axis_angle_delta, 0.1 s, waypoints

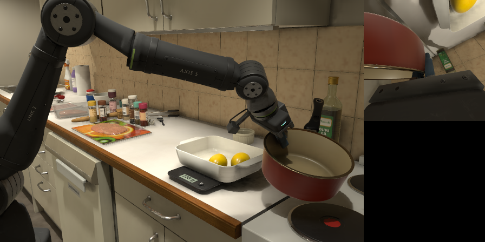R 709 203 153, 44 42 -80, -50 85 17, 6. Camera 521 -623 430, -9 96 -26, 100 9 -2

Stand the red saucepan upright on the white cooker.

position: 3.5 -3.6 -5.0; rotation: -0.86 -0.45 -0.23 10.5; gripper: 0.0
